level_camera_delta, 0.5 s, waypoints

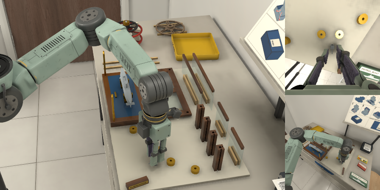R 32 834 766, 0 100 0, 55 0 -84, 24. Base. Camera 891, 0 62 78, 100 0 0

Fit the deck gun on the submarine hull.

R500520501500500500500
